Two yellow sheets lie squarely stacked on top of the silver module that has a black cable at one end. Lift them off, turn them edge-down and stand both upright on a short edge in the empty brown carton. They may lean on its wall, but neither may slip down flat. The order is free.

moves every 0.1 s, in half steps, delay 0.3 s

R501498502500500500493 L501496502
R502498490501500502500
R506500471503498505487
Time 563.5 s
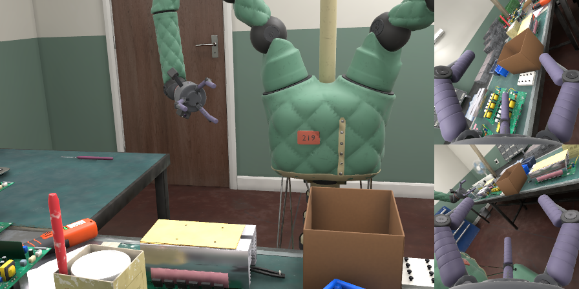C515 R489565575540507409408505460102e466474642 L622563477405507470474534590102e674489548

R510502442505496511500
R513504418510494515486
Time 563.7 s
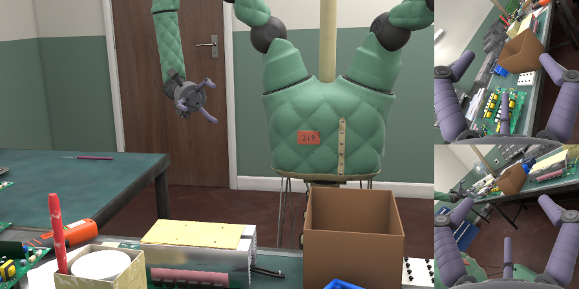C515 R489565575540507409408505460102e466474641 L622563477405507470474534590102e674489549

R516506396511492519500
R517506385512492521493
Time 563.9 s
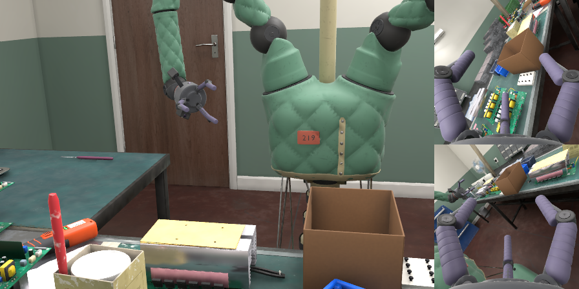C515 R490565572541509409409504460090e466473640 L622563477405507470474534590102e674489549

R518506378513492523500
R518506378514494524493
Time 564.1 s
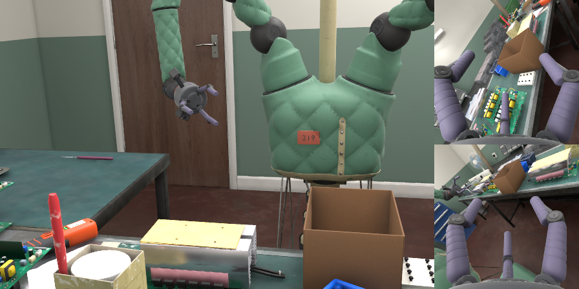C515 R491566564542514410409500458081e467472636 L622563477405507470474534590102e674489549

R519508375514494524500
R519508375514492524493
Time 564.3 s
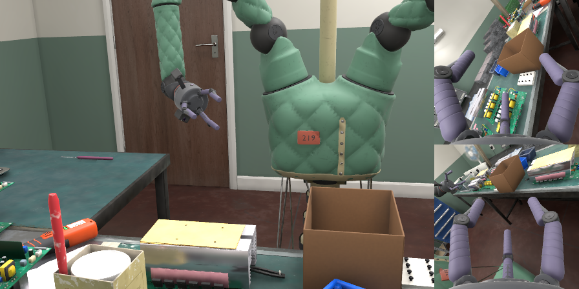C515 R493567550544521413411495454075e471469626 L622563477405507470474534590102e674489549

R518508376513492523500
R518508376513492523493
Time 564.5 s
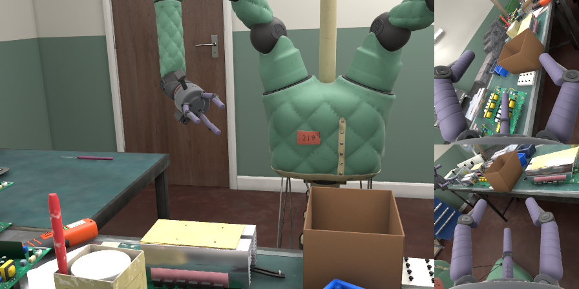C515 R494568542544527414412492452069e472469623 L622563477405507470474534590102e674489549

R518510376513494523500
R519510375514494524493
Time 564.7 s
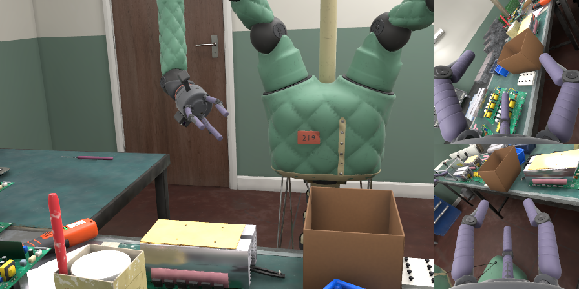C515 R496569531545533417415488449062e475468616 L622563477405507469474534590102e674489549

R518510376514492524500
R518512376514492524494
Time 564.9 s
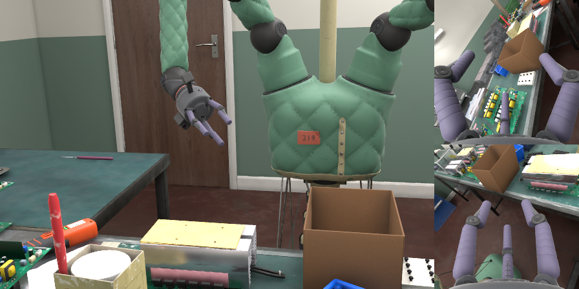C515 R498570519545540420417484446055e477468610 L622563477405507469474534590102e674489549

R517512374514492524500
R517514374513494523493
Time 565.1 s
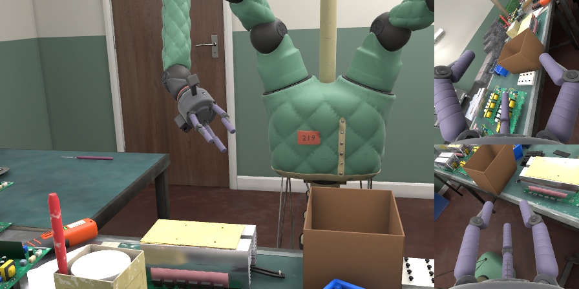C515 R500571508543546423420481444048e480468603 L622563477405507469474534590102e674489549

R517514374511494523500
R518516376511494523493
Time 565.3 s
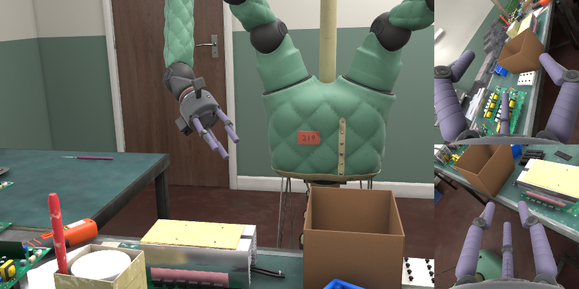C515 R501573497542553426423478440043e483470596 L622563477405507469474534590102e674489549

R517518379512492525500
R518522380514492524500
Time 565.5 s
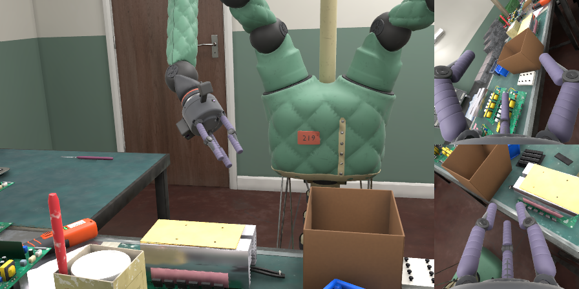C515 R503574485540559430426475437036e485472588 L622563477405507469474534590102e674489549

R517526387511494523493
R515528399510496520500
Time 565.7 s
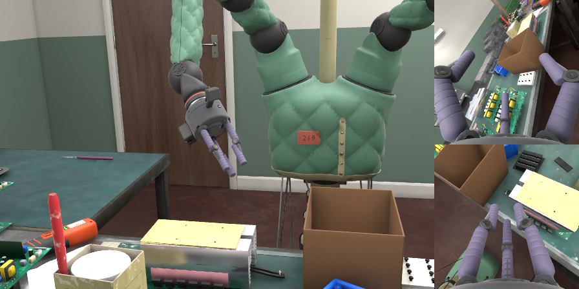C515 R505576474538564433430473434029e489476581 L622563477405507469474534590102e675489549

R514528420508496516500
R510528442506496513500
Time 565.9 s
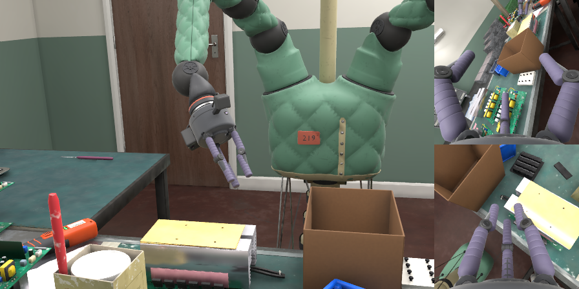C515 R507579461534571438435470430022e495484569 L622563477405507469474534590102e675489549

R506522466504498509500
hold
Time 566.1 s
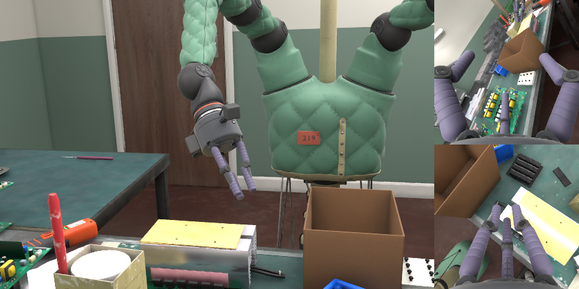C515 R509582453531574441438469428022e498490563 L622563477405507469474534590102e675489549

R498502496
hold
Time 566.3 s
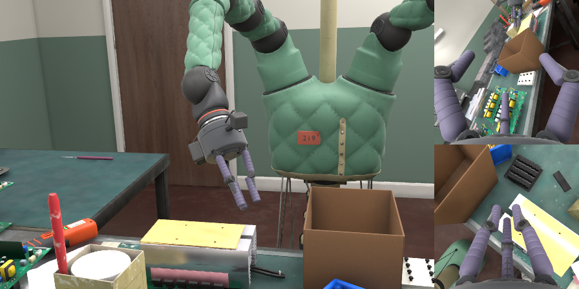C515 R510584449530576442439469427022e500493561 L622563477405507469474534590102e675489549

hold
hold
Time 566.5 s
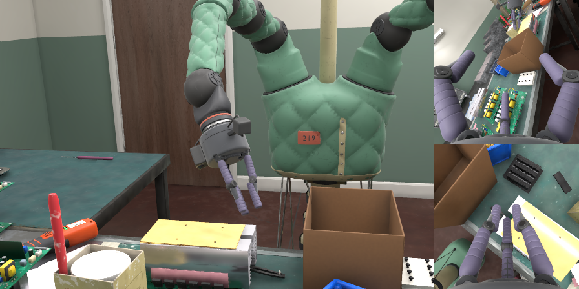C515 R510585448529577443440468427022e501496560 L622563477405507470474534590102e675489549

hold
R498496505
R498494505
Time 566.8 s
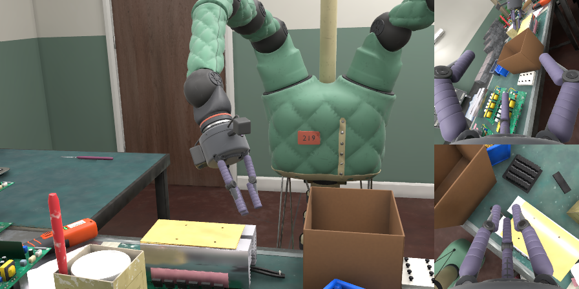C515 R510585448529577443439468427022e501496560 L622563477405507470474534590102e675489549

R498494505
R498494505
hold
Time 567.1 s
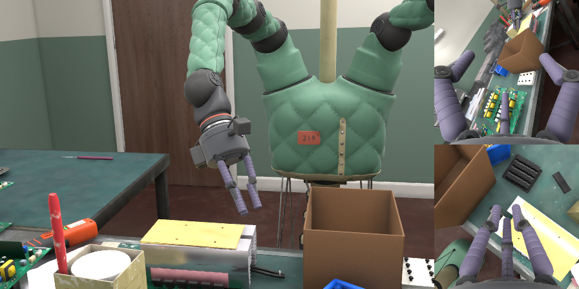C515 R510585448529577443439468427022e501496560 L622563477405507470474534590102e675489549

hold
hold
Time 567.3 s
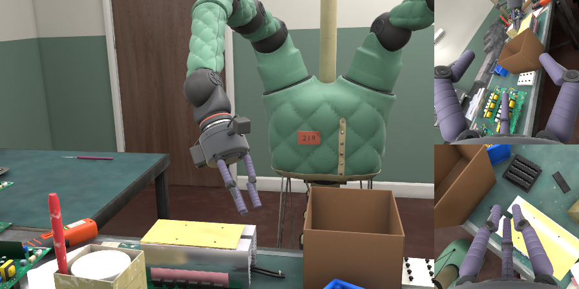C515 R510585448529577443439468427022e501496560 L622563477405507470474534590102e675489549

R504520494
R508540485
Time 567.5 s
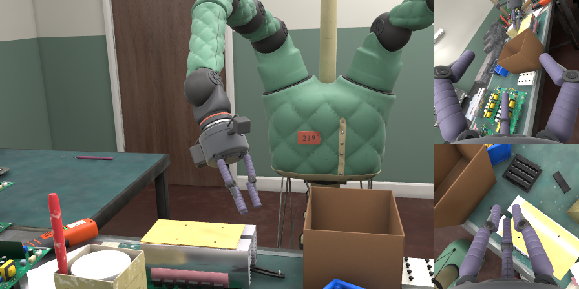C515 R509585448529577442439468427022e501495560 L622563477405507470474534590102e675489549

R509552482
R506544486
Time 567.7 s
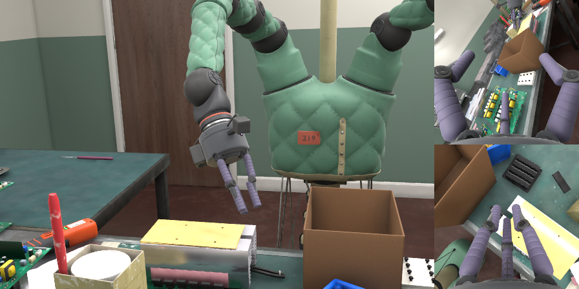C515 R509585448529577442439468427022e501495560 L622563477405507470474534590102e675489549

R504530494498500501500
R500518500
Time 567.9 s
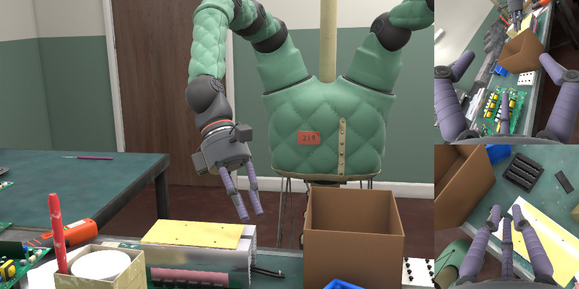C515 R511590446529577443440468427022e502499559 L622563477405507470474534590102e675489549

R493506503
R485502505
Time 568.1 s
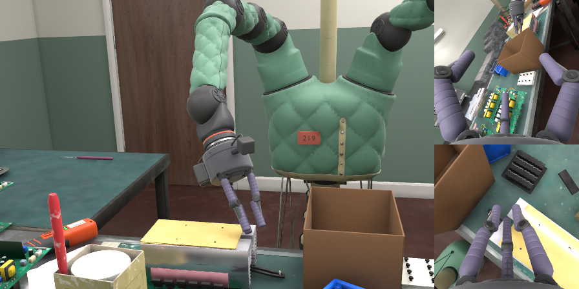C515 R511594445529577443440468427022e503505557 L622563477405507470474534590102e675489549

R475500508
R464498509
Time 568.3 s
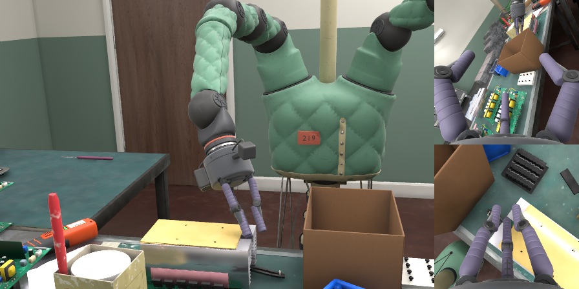C515 R511595445529577443440468427022e503506556 L622563477405507470474534590102e675489549

R458498509
R460496508
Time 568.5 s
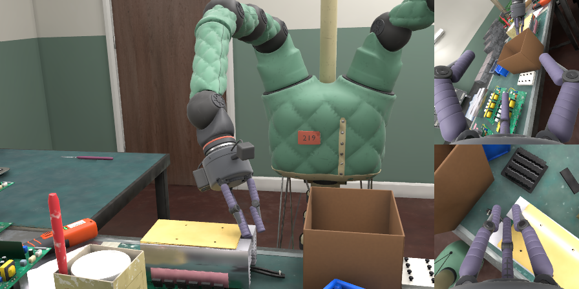C515 R510596445529577443440468427021e503506556 L622563477405507470474534590102e675489549

R467498509
R475496508
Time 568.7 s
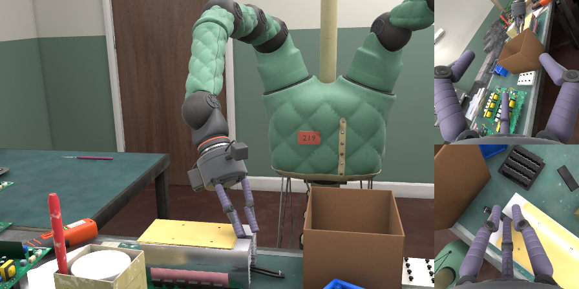C515 R507596446529577443440468427021e502506557 L622563477405507470474534590102e675489549

R484488508497500499500
R486476511492500497500
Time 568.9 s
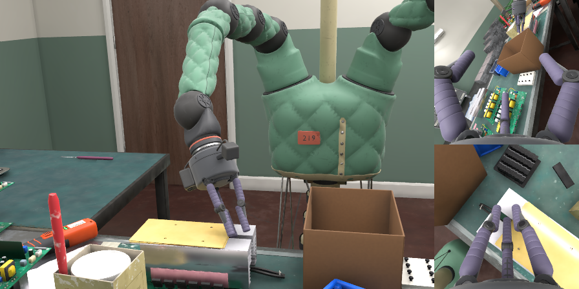C515 R504595446529577443440468427022e500507558 L622563477405507470474534590102e674489549

R472460525486500494500
R451450541480500490509
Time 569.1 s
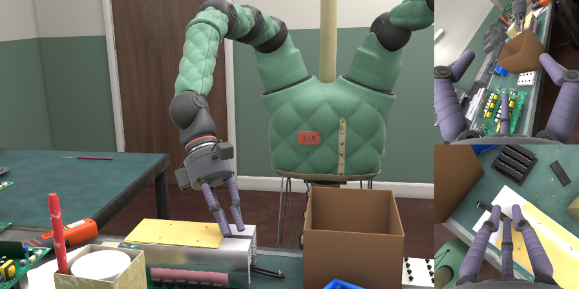C515 R502595447529576442440468427022e499507558 L622563477405507470474534590102e675489549

R425450556473500486500
R408456567468500484518
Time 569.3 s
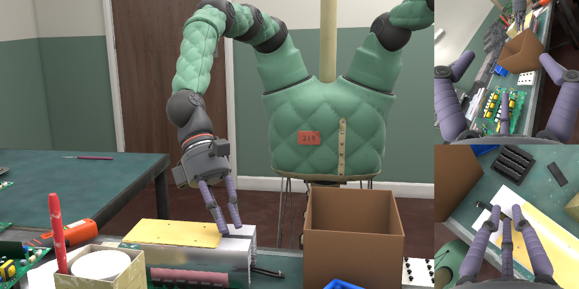C515 R500593448530574440439466428022e496503560 L622563477405507470474534590102e675489549

R397466572467500483500
R393474572465498483512
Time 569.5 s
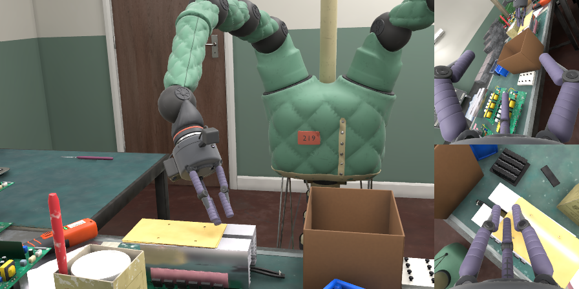C515 R496589451532570436438464430022e494501562 L622563477405507470474534590102e675489549

R390486571465498483500
R389494569465500483504
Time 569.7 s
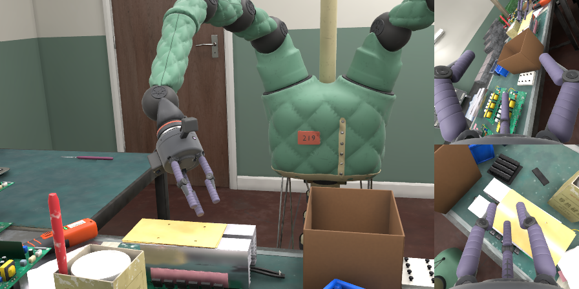C515 R487586457535561429436460434040e487497568 L622563477405507470474534590102e675489549

R389508569465500483500
R396524566467500483500
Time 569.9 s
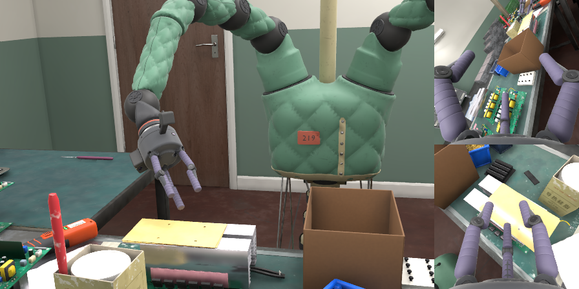C515 R475584465539549422434456439049e478498576 L622563477405507470474534590102e675489549

R415548554467498483500
R440564540471498485500
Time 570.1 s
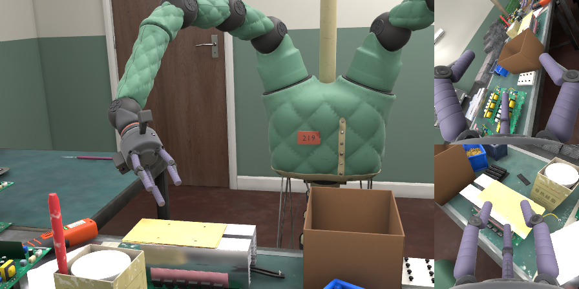C515 R468583470540542419432454443051e475500578 L622563477405507470474534590102e675489549

R470568526476500487500
R494558512480500492500 L501498502
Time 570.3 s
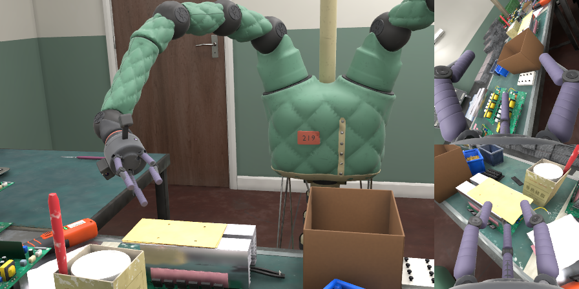C515 R458586475542531415429452448051e469507582 L622563477405507470474534590102e675489549

R507536505488500494500
hold
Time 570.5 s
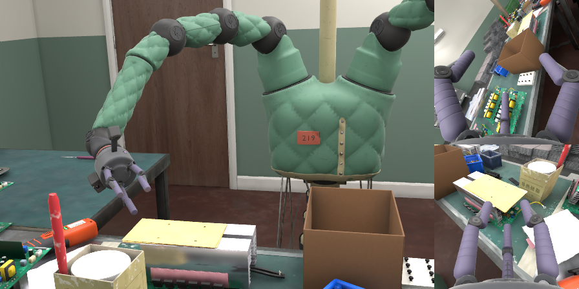C515 R452594479544520412427451452051e465523585 L622563477405507470474534590102e675489549

hold
hold
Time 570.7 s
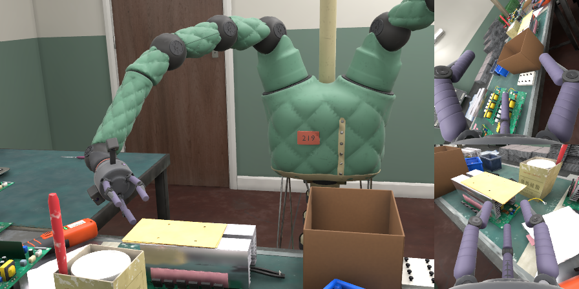C515 R453598479545515412426450454051e466530584 L622563477405507470474534590102e675489549

R501498502
R503498496497500499500
